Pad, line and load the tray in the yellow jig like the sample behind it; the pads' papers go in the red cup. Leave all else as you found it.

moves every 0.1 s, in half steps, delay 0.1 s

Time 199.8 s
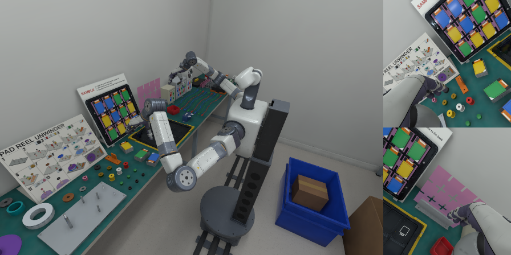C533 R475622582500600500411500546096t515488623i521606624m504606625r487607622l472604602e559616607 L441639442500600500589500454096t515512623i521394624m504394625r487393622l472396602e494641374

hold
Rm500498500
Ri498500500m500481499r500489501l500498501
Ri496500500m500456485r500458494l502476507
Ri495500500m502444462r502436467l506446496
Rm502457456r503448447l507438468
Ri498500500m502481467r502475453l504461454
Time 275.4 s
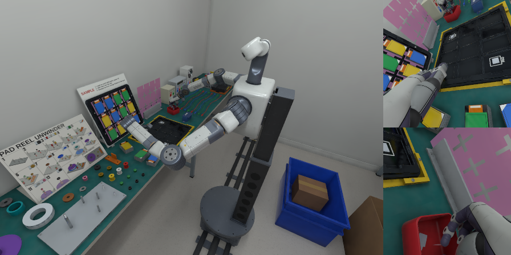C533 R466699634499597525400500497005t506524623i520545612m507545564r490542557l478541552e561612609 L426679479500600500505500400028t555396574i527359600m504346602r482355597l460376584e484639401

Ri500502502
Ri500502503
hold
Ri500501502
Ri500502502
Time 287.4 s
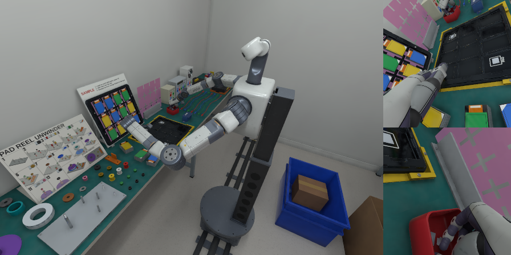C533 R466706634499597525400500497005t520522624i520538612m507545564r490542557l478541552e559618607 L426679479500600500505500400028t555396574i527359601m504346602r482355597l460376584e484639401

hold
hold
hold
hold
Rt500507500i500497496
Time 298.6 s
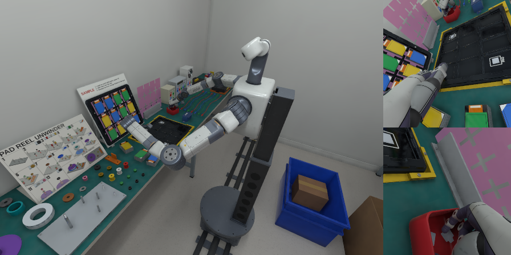C533 R466706634499597525400500497023t520520625i521572626m507545564r490542557l478541552e559618607 L426679478500600500505500400027t555396574i526361602m504346602r482355597l460376584e484639401

Ri500502499
R500494500i500503499
R500474500
R500450500i500501500
R500430500i500499501e511446518
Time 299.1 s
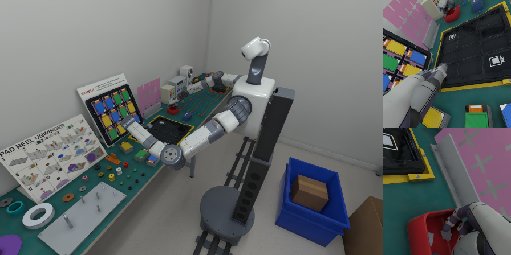C533 R466703634499597526400500497024t520520625i521574625m507545564r490542557l478541552e559617607 L426679479500600500505500400028t555396574i527360601m504346602r482355597l460376584e484639401

R497426498498504499500i500498501
R491426498493514500500
R484430495488524503500i500499500
R479428494485530504500
R476428492482534504500
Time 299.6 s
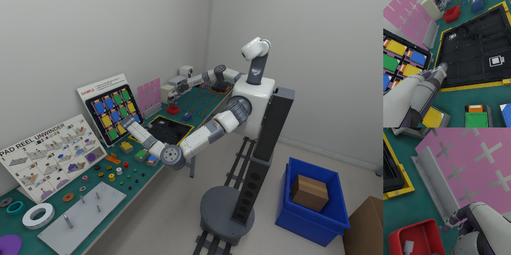C533 R463685633500598519401498510023t520520625i521573626m507545564r490542557l478541552e561603610 L426679479500600500505500400028t555396574i527360601m504346602r482355597l460376584e484639401

R476426492480536503500e486458492 Le499500502
R478428493480538503500
R479430494482536504500
R482436494485532504500
R484450495488524503500
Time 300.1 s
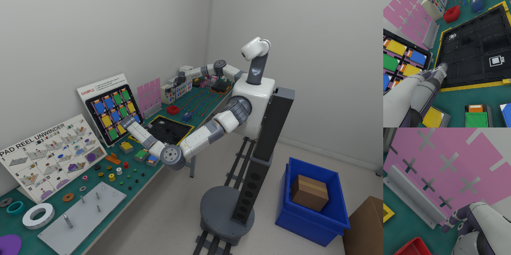C533 R459669631501600505407499536023t520520625i521573626m507545564r490542557l478541552e558596609 L426679478500600500505500400028t555396574i527359601m504346602r482355597l460376584e484639401

R488466496492516501500
R494482498494510501500
hold
hold
hold
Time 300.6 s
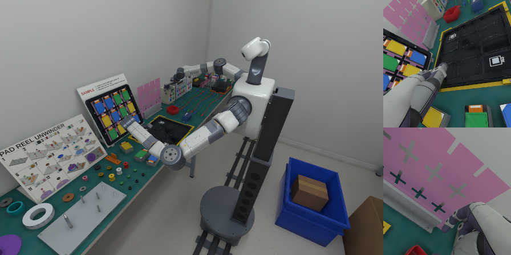C533 R457663630500600500411500546023t520520625i521573626m507545564r490542557l478541552e557593608 L426679479500600500505500400028t555396574i527359601m504346602r482355597l460376584e484639401

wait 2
Rt499496501i500506501m500498505
Rt498486501i501513501m499500526r500500501
Rt497479500i502525500m498521551r500498503l500500501
Rt496476499i502525499m499557555r500499506l500499503
Rt497483498r500499505l501498507
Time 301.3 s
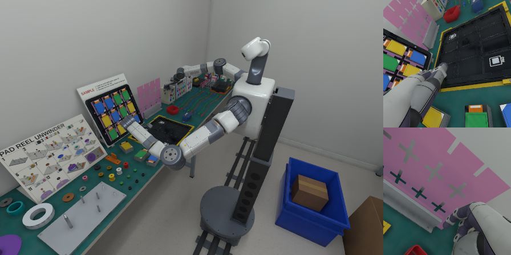C533 R457663630500600500411500546041t518509626i522586627m506544590r490541558l478541552e557593608 L426679478500600500505500400028t555396574i527359601m504346602r482355597l460376584e484639401

Rt498487497m502538511l501498506
Ri501504499m501518500r500500502
Rm501510499r500500502l500500502
Rr500500502
Rr500500502
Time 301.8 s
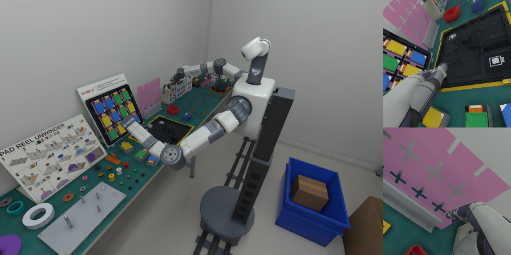C533 R457663630500600500411500546096t515488623i524605624m506604626r490540564l479539559e557593608 L426679479500600500505500400028t555396574i527359601m504346602r482355597l460376584e484639401

hold
hold
hold
hold
hold
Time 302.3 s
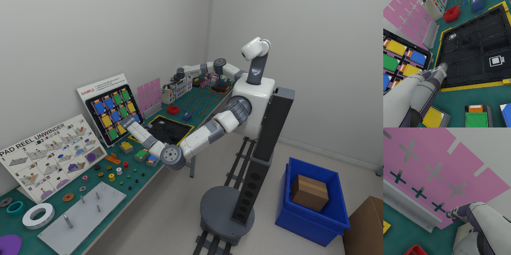C533 R457663630500600500411500546096t515488623i524606624m507606625r490540566l479539560e557593608 L426679479500600500505500400028t555396574i527359600m504346602r482355597l460376584e484639401

hold
hold
hold
hold
hold
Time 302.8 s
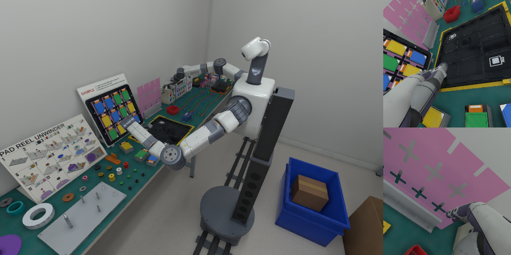C533 R457663630500600500411500546096t515488623i524606624m507606625r490540566l479539560e557593608 L426679479500600500505500400028t555396574i527359600m504346602r482355597l460376584e484639401

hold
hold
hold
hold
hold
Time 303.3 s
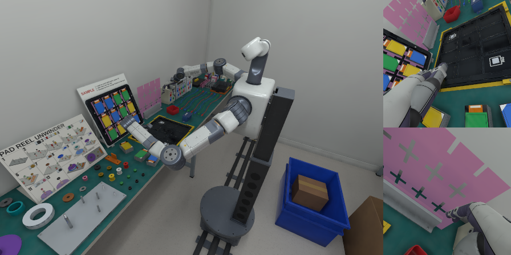C533 R457663630500600500411500546096t515488623i524606624m507606625r490540566l479539560e557593608 L426679479500600500505500400028t555396574i527359600m504346602r482355597l460376584e484639401

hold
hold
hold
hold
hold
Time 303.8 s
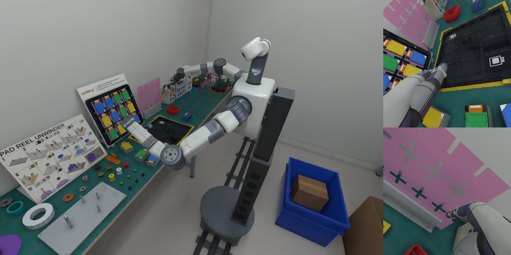C533 R457663630500600500411500546096t515488623i524606624m507606625r490540566l479539560e557593608 L426679479500600500505500400028t555396574i527359600m504346602r482355597l460376584e484639401

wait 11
Li500500499
hold
hold
Li500496495
hold
hold
hold
hold
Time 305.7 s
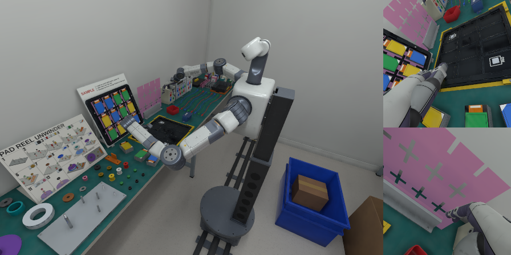C533 R457663630500600500411500546096t515488623i524606624m507606625r490540566l479539560e557593608 L426679479500600500505500400028t555396574i526359601m504346602r482355597l460376584e484639401

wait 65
Li500500499
hold
hold
Li501496495
hold
hold
hold
hold
Li500497496
hold
hold
hold
hold
hold
hold
hold
hold
hold
hold
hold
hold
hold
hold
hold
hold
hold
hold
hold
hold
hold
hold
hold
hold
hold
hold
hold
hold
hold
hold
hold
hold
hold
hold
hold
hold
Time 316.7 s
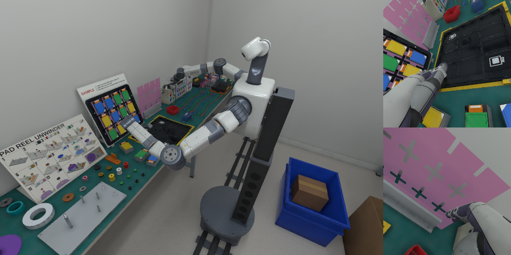C533 R457663630500600500411500546096t515488623i524606624m507606625r490540566l479539560e557593608 L426679479500600500505500400028t555396574i526359600m504346602r482355597l460376584e484639401

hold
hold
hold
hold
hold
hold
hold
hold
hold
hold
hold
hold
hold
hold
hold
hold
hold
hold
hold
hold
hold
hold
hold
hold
Li500500499
hold
Li500500499
Li501496495
hold
hold
Li500496495
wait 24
Li500500499
hold
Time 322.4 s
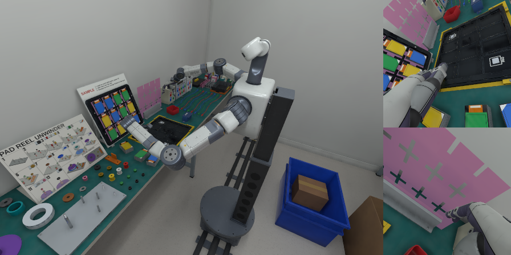C533 R457663630500600500411500546096t515488623i524606624m507606625r490540566l479539560e557593608 L426679479500600500505500400028t555396574i526359600m504346602r482355597l460376584e484639401

Li500500499
Li501496495
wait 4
Li500497496
hold
hold
hold
R506520505507488498500t500504501i500498500m500497500
R512540507512476497500t500518502i500488501m500487500
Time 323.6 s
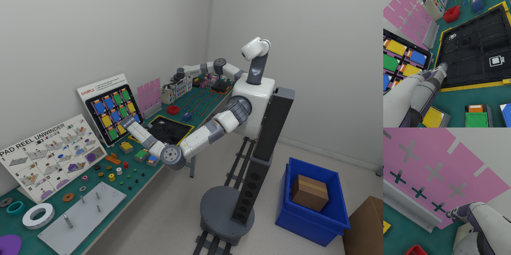C533 R457663630500600500411500546096t515488623i524606624m507606625r490540566l479539560e557593608 L426679479500600500505500400028t555396574i526360601m504346602r482355597l460376584e484639401

R520558507515466496500i500486501e513526510
R518556509517466498500t500514500i500487500m500487500e511522508
R521558508517464498500t500511500i500488500m500488500
R520558507517466498500t500513500i500488500m500488500
R521558508517466498500t500515500i500488500m500488500
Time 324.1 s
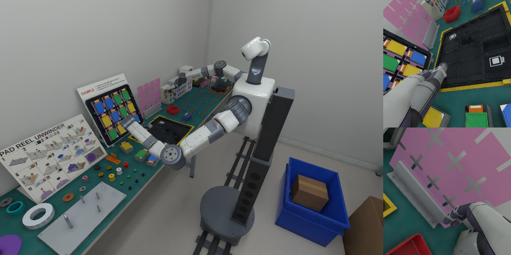C533 R461676633501599513402498520063t515509624i524586625m506588625r490540566l479539560e560600610 L426679479500600500505500400028t555396574i526360601m504346602r482355597l460376584e484639401

R521558508517466498500t500512500i500488500m500488500
R518552509515468496500t500508500i500490500m500488500
R515546506512472497500t500502500i500495500m500495500
R509528504508482499500t500502500i500497500m500496500
Rt500505499i499496500m500498500
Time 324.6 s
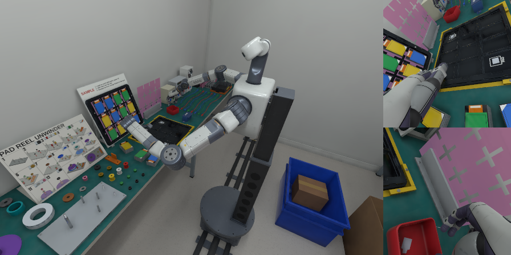C533 R465688635499597525400500496034t515523625i524572625m506572625r490540566l479539560e562607611 L426679479500600500505500400028t555396574i526360601m504346602r482355597l460376584e484639401

R500500500t500501500i500498500
Rt500506499i500496499m500497499r500500499l500500499
Rt500498500i500501500m500499500r500500501l501500500
hold
Rm500501501r500500501
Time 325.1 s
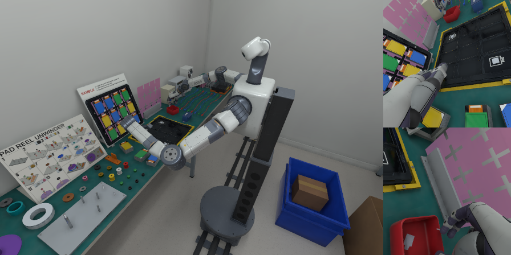C533 R465689635498596526400500493026t515527624i524568625m506569625r490540565l479539559e563608611 L426679478500600500505500400028t555396574i526359601m504346602r482355597l460376584e484639401

hold
hold
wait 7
Ll500500499
Lt506503502i499500499m500503503
Lt521524515i495509509m500528520r501513512l500502502
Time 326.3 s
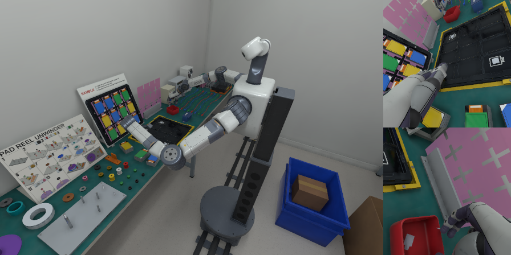C533 R465689635498596526400500493031t515524624i523570625m506570626r490540566l479539560e563608611 L426679479500600500505500400028t556397575i526360601m504347602r482355597l460377585e484639401

Lt520553533i492523517m500581518r503558523l503528518
Lt494580545i491528518m502602480r506595498l513568510
Lt449592537i494525513m502577455r507588458l517579479
Lt443569519m502533458r506548447l513555460
Lt461537503i499503501m501506483l508519463
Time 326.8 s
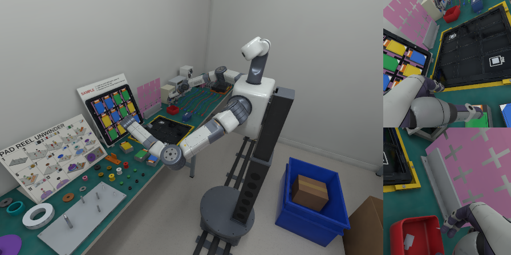C533 R465689635498596526400500493031t515524624i523570625m506570626r490540566l479539560e563608611 L426679478500600500505500400047t547486625i516395624m506454586r490457586l472455587e484639401

Lt486516497m501502493l505502487
Lt492506498l502500494
Ll501499497
Lm500500499
hold
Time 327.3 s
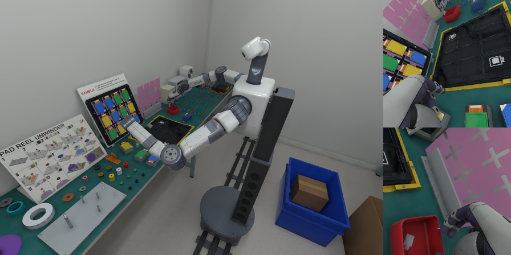C533 R465689635498596526400500493031t515524624i523570625m506570626r490540566l479539560e563608611 L426679478500600500505500400070t516512623i516397625m507457575r490460566l479461560e484639401

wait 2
R500500497 B500499500
R498500496 B500498500
R498500493 B500496500
R496500492 B500496500
R494500491 B500495500
R493500490 B500494500
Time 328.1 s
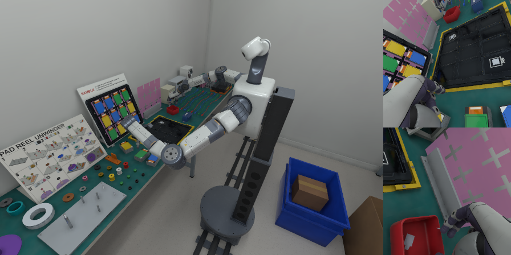C533 R466689635498597526400500493031t515524624i523570625m506570626r490540566l479539560e563607612 L426679480500600500505500400070t515512623i516397625m506457575r490460566l479461560e485639402

R492500487 B500493500
R494500485e488490496 B500493500
R494500485 B500492500
R490500483 B500491500
R492500481 B500490500
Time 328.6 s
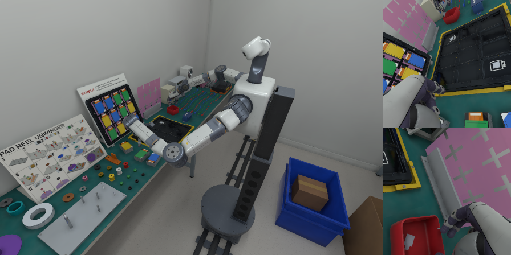C533 R465689635498596526400500493031t515524624i523570625m506570626r490540566l479539560e563606614 L428679483500600500505500400070t515512623i516397625m506457575r490460566l479461560e487639405

R490500480 B500490500
R490500480 B500489500
R487500478 B500488500
R486500475 B500487500
R486500475 B500487500
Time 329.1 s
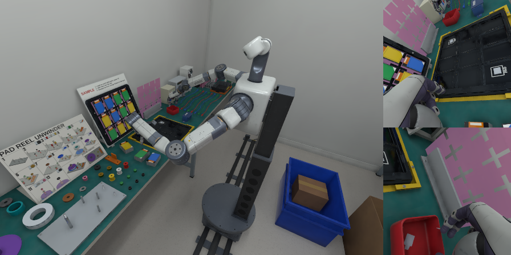C533 R465689635498596526400500493031t515524624i523570625m506570626r490540566l479539560e563605618 L430679487500600500505500400070t515512623i516397625m506457575r490460566l479461560e489639410

R486500475 B500486500
R486500472 B500485500
R484500471 B500485500
R486502469e481494488 B500484500
R484500471e480492487 B500484500
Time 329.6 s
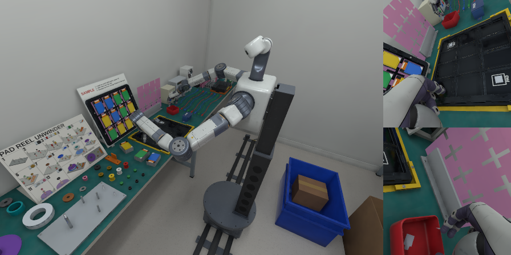C533 R465689635498597526400500493031t515524624i523570625m506570626r490540566l479539560e563604623 L434679495500600500505500400070t515512623i516397625m506457575r490460566l479461560e493639418

R484500468 B500484500
R484500468 B500483500
R484500465 B500482500
R482500467 B500482500
R482500467 B500483500
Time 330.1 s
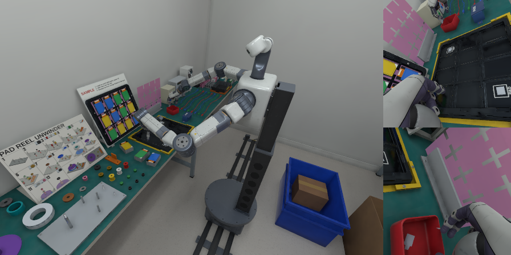C533 R466689635498596526400500493031t515524624i523570625m506570626r490540566l479539560e563604627 L437679501500600500505500400070t515512623i516397625m506457575r490460566l479461560e496639424

R482500467 B500483500
R482500464 B500482500
R482500464e479494482 B500481500
R481500466 B500481500
R482500467 B500481500
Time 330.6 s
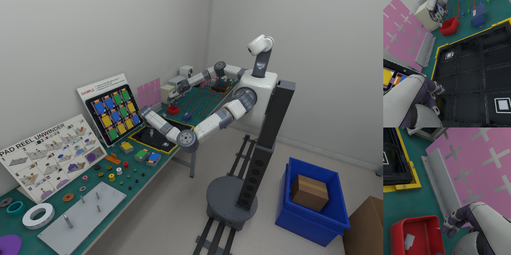C533 R466689635498596526400500493031t515524624i523570625m506570626r490540566l479539560e563603632 L442679510500600500505500400070t515512623i516397625m506457575r490460566l479461560e501639434

R482500464 B500481500
R480500463 B500481500
R480500463 B500482500
R482500464 B500482499
R484500465 B500482499
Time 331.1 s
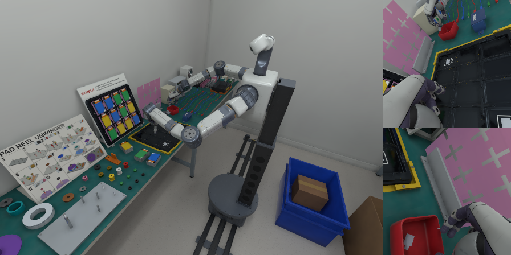C533 R466689635498597526400500493031t515524624i523570625m506570626r490540566l479539560e563604636 L447679519500600500505500400070t515512623i516397625m506457575r490460566l479461560e506639443

R481500466 B500482500
R482500467e481500478 B500482501
R482500467e480498477 B500482500
R484500468 B500483500
R484500468 B500483500
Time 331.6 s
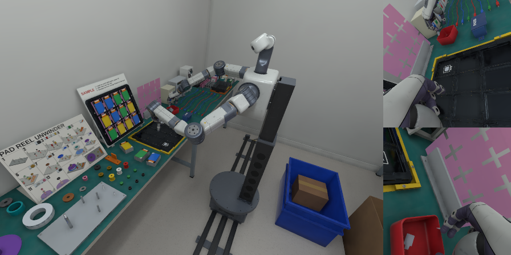C533 R466689635498596526400500493031t515524624i523570625m506570626r490540566l479539560e563604639 L450679526500600500505500400070t515512623i516397625m506457575r490460566l479461560e509639449

R483498470 B500484500
R484500468 B500484500
R484502471 B500485500
R486502469 B500485500
R486500472 B500485500
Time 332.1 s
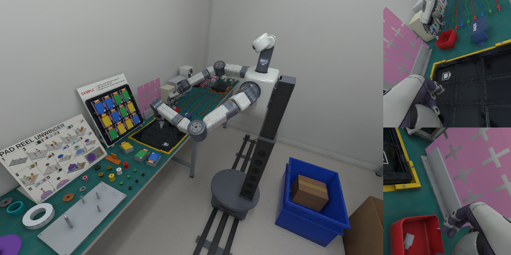C533 R466689635498597526400500493031t515524624i523570625m506570626r490540566l479539560e563606642 L455679534500600500505500400070t515512623i516397625m506457575r490460566l479461560e513639458

R486498472 B500486500
R486498475 B500487500
R488500476 B500487500
R488500476e486500479 B500488500
R490500480e489498482 B500489500
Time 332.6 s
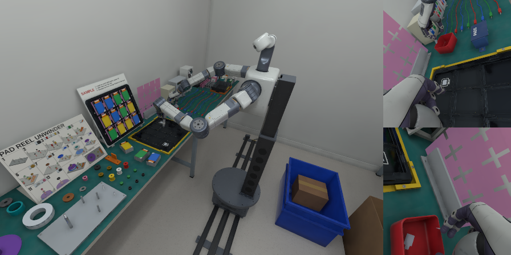C533 R466689635498597526400500493031t515524624i523570625m506570626r490540566l479539560e563607644 L458679541500600500505500400070t515512623i516397625m506457575r490460566l479461560e517639464

R490500480e487498480 B500490500
R489500482e492504484 B500490500
R490500483 B500491500
R492500484 B500492500
R492500487 B500493500
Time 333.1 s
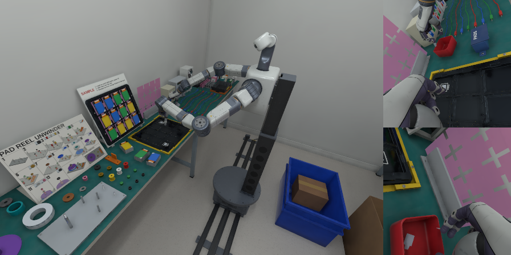C533 R466689635498597526400500493031t515524624i523570625m506570626r490540566l479539560e563607644 L460679545500600500505500400070t515512623i516397625m506457575r490460566l479461560e519639468

R492500487 B500493500
R494500488 B500494500
R496500489 B500495500
R496500492 B500496500
hold
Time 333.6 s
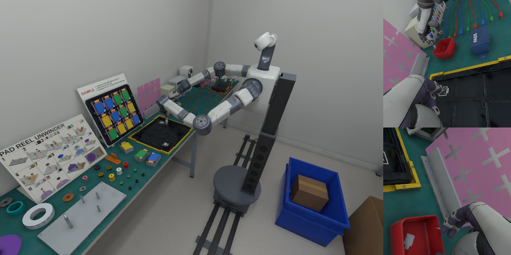C533 R466689635498597526400500493031t515524624i523570625m506570626r490540566l479539560e563608644 L461679548500600500505500400070t515512623i516397625m506457575r490460566l479461560e520639471

R498500496 B500498500
hold
hold
hold
hold
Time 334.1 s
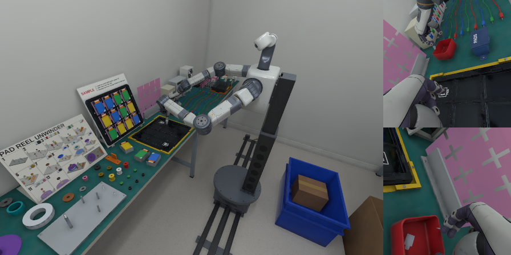C533 R466689635498597526400500493031t515524624i523570625m506570626r490540566l479539560e563608644 L462679549500600500505500400070t515512623i516397625m506457575r490460566l479461560e520639471

R502498501493504500500 Lt500497501i500503501
R503496502484508501500 Lt500489501i500512501
R506494505474514501500
R509494504469516502500 Lt499487500i499510499
R509494504464520501500 Lt499489500i499509499
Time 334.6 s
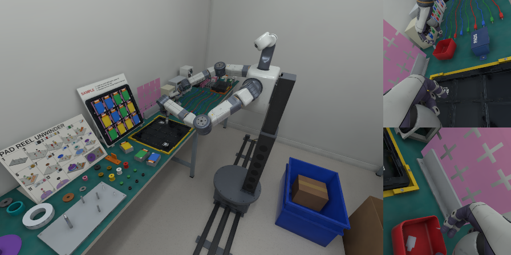C533 R466688635499599515400499499031t515524624i523570625m506570626r490540566l479539560e565609647 L462679548500600500505500400054t516502624i516409626m506457575r490460566l479461560e520639471

R509494504463520502500 Lt500487500i500511500
R509494504463520502500 Lt500487500i500513500
R510494503463520502500 L500500503t500489500i500512500
R511494506464520501500 L499496522505494496500t500490500i500512500
R509494504464520501500e521512526 L498492543509486492500t500491500i500512500
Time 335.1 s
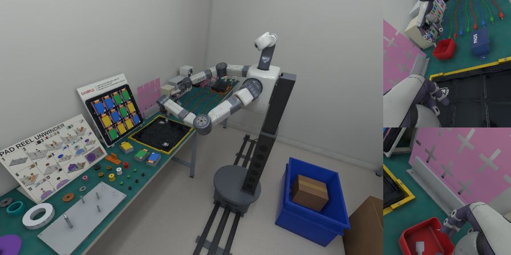C533 R469687635497599483402500517031t515524624i523570625m506570626r490540566l479539560e571612655 L462679550501600501506501400026t515483624i515427625m506457575r490460566l479461560e520639472

R509496504463518502500e521512526 L496488569515480486500t500491500i500505500
R509496504463518502500e525514526 L495486586518474483500i500503500
R511496506463518502500 L495484596522472481500t501493498i501510497m500500499r500500499l500500499
R512496504464520501500 L496484602522470481500t500497500i500502500l500501500
R512496504464520501500 L496484599522470481500t501492498i501509498l500500499
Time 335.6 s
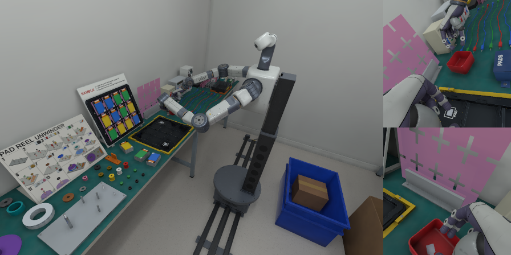C533 R471685635491589456405506532031t515524624i523570625m506570626r490540566l479539560e576616662 L461676570513598517527513405009t515472623i516439624m507457574r490460566l479461559e518643483

R510496503464520501500 L497484600522470481500t501482495i502515495m500500497r500500497l500500498
R513498502463520502500 L497484598523470482500t500499500i500501500m500500501r499500500l500499500
R513498502463520502500 L497484598523470482500t499505502i499492502r500500501l500500501
R513498502463520502500 L497484600523470482500r500500502
R510496503464518501500 L498486599522470481500
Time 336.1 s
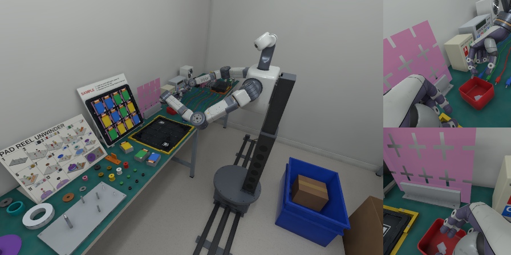C533 R473684635482574436411515543031t515524624i523570625m506570626r490540566l479539560e582620666 L461672592520591536550522416005t515468624i516439624m507457574r490460565l478461559e517647494

R510498503466518502500 L500494593520474483500
R512498501469516502500 L503504582518476486500
R510500500474514501500 L506514569514482491500
R506498499482510501500 L509522562513484492500
R503500500489506502500 L510528557511486496500
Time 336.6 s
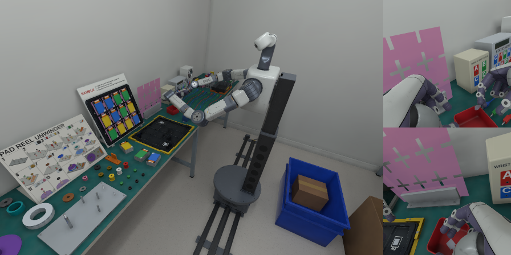C533 R475683634471556422417526549031t515524624i523570625m506570626r490540566l479539560e588627669 L461672613522582553567526431010t515471624i515436625m507457575r490460566l478461560e519651508

L511534556512486497500
L512534551511488498500e516514532
R500500500 L509530542508490499500e515512526
L506518525
L503508510
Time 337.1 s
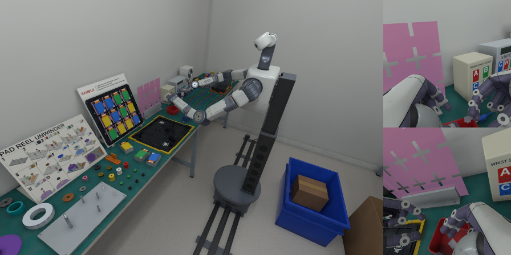C533 R475682634470553421418527550031t515524624i523570625m506570626r490540566l479539560e589628669 L463679625519577562574530440010t515471624i515436625m507457575r490460566l478461560e523655516

hold
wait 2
L502508507
L505516516
L508524523
L508524523
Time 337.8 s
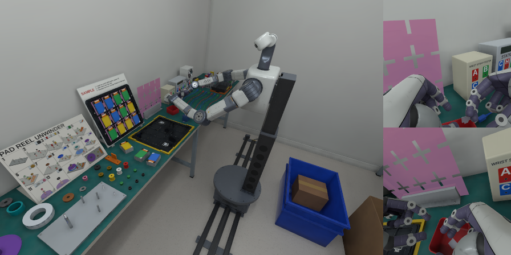C533 R475682634470553421418527550031t515524624i523570625m506570626r490540566l479539560e589628669 L464681627518576562574530440010t515471624i515436625m507457575r490460566l478461560e525656520

L507524520
L507524520
L507524520
L508522519
L505514514
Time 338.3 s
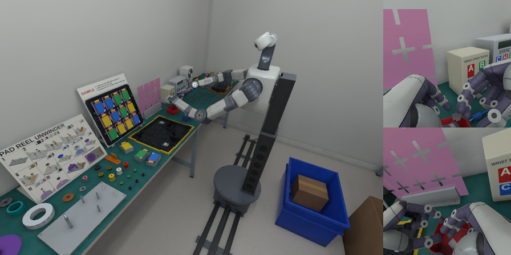C533 R475682634470553421418527550031t515524624i523570625m506570626r490540566l479539560e589628669 L466687632518576562574530440010t515471624i515436625m507457575r490460566l478461560e526656525

hold
L500500500
hold
hold
Lt500494500i500504500
